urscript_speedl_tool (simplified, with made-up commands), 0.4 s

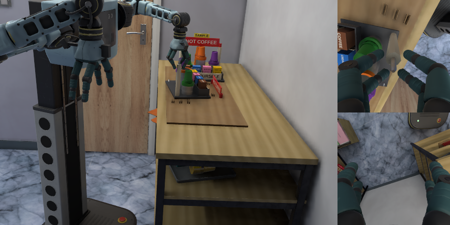R -188 311 884, 0 100 0, 35 0 94, 112, tips 19 -66 131, 19 66 131, -19 66 131, -19 -66 131. L 69 444 1675, 0 100 0, -93 0 -36, 30, tips 18 23 131, 19 -23 131, -19 -15 129, -19 15 129. Base. Camera 619, 2 39 92, 100 -6 0

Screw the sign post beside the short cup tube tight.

right: speedl(in_tool([0.000, 0.000, 0.000, 0.00, 0.00, 0.00]), a=5)
right: rq_move(0)
right: set_thumb([0.000, 0.000, 0.000])
right: set_index([0.000, 0.000, 0.000])
right: set_middle([0.000, 0.000, 0.000])
right: set_ring([0.000, 0.000, 0.000])
left: speedl(in_tool([0.015, 0.037, 0.001, 0.00, 0.00, -2.16]), a=5)
left: rq_move(188)
left: set_thumb([0.000, 0.000, 0.000])
left: set_index([0.000, 0.000, 0.000])
left: set_middle([0.000, -0.004, 0.001])
left: set_ring([0.000, 0.008, 0.003])
set_base([0.000, 0.000, 0.000])
